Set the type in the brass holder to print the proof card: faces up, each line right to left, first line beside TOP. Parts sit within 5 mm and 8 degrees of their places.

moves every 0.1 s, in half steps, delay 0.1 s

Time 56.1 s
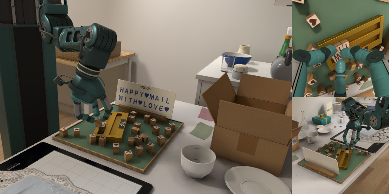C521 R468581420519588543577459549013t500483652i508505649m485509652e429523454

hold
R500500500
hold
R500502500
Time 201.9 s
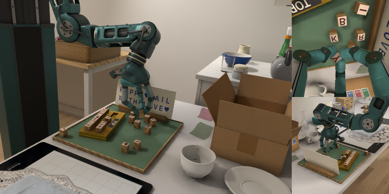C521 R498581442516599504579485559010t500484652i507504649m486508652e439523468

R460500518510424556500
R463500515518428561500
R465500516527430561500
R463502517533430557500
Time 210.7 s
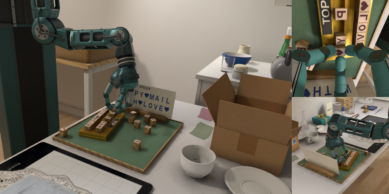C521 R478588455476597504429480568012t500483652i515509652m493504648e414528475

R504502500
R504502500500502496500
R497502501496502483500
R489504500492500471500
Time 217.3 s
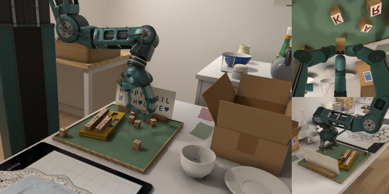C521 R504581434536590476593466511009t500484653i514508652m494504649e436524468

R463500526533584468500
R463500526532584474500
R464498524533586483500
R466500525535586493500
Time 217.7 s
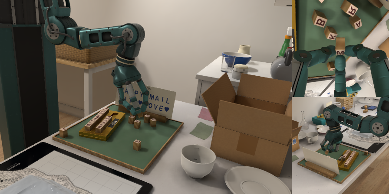C521 R496581440538589474571454447010t500484653i514508652m494504649e426526470

R468500526536588502500
R469500524534588512500
R469500522531588519500
R472500521527586528500
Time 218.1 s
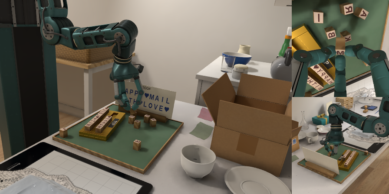C521 R488581445515597479523475406010t500484653i514508652m494504649e424526469

R473500519525582540500
R478500517522578552500
R481502516518572561500
R481502514511566569500
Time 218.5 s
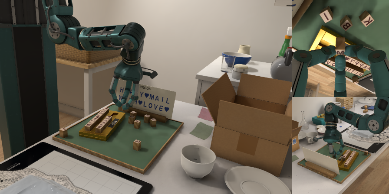C521 R482582450471596498472489404010t500484653i514508652m494504649e435524464

R481502514503560571500
R481500516494552556500
R481500514487542538500
R488500508488524519500
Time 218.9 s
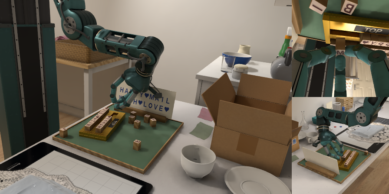C521 R477581453437576514446470422010t500484653i514508652m494504649e445519459

hold
hold
R500502500
R500504500i493495497m501499499
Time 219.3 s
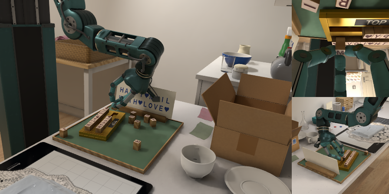C521 R477581453436575515444467424010t500484653i514508652m494504649e445519459

R497514497
R497524492
R497526490i492494496
R499520493
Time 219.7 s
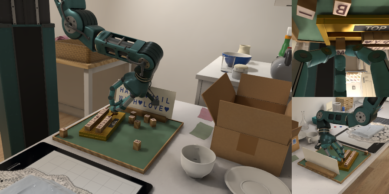C521 R476585452436575515444467424009t500484653i514508653m494503648e446518458

R504512495
R506504496500500496500
R500500500496500483500
R492500503494500472500
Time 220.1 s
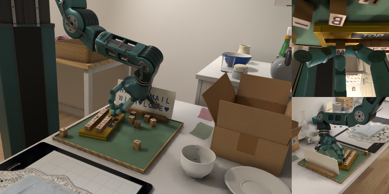C521 R477587451440579514442469425009t500484653i514508653m494503648e444519459

R488502504494500472500
R488506502494500478500
R493510501495500485500
R497512501
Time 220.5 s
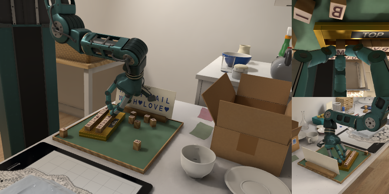C521 R475588452454588510437476426009t500484653i514508653m494503648e433524464

R497508501499498497500
hold
hold
Ri492494496m501500500
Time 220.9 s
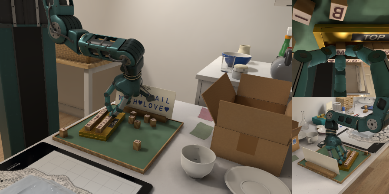C521 R475589452455589510438477425009t500484653i514508653m494503648e432524464

Rt500505498i494495497m501500500
R500500500500502500500t500502499i498498499
Rt500499500i501500500m499500500
R500502500t500499500i501501500m499501500
Rt500498500i502501500m498501500
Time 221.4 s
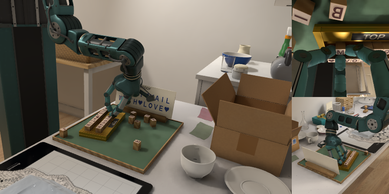C521 R475589452455589510437477426011t500483653i515509653m494503649e432524464

R501500498500502500500t500498500i502501500m497502500
Rt500496499i503502499m496502500
Rt500497500i502501500m496502501
Rm497502501
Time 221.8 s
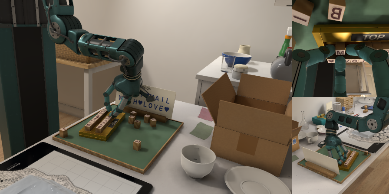C521 R475589452455589510436477426018t500480652i518510652m491505648e432524464

hold
hold
R500494500
R500488500500498500500
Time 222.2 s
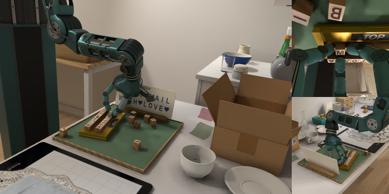C521 R475589452456589510436477426021t500478653i519511653m488507649e432524464

R499478502m498501501
R504474502500502500500t500501500m496502502
R525482497499518497500m495503503
R547492491499534497500i499500500
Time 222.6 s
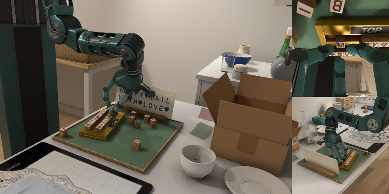C521 R477585452457589512433477429023t500479653i519511653m485509651e432524464

R564498487500546496500m497502501
R574500487500552496500
R576500488499554497500
R576500488501554498500
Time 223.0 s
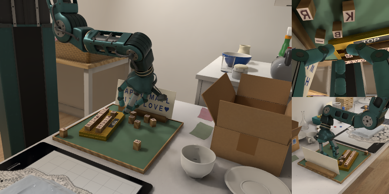C521 R492584450465590526412478458025t500479653i518510653m482510652e439522460

R576500488502554501500
R574500489504552502500
R560502490504542502500
R544504492503530503500
